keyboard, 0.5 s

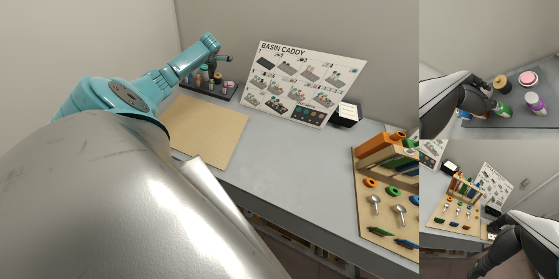R 546 275 -173, 0 100 0, 83 0 56, 96, tips 15 -12 123, 21 106 124, 4 106 125. L 14 431 716, 2 100 3, 4 3 -100, 10, tips 16 -48 121, 21 -94 127, 4 -52 123. Base. Camera 538, 0 82 57, 100 0 0

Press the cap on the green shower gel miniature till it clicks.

L> a1 f14 s3 x1
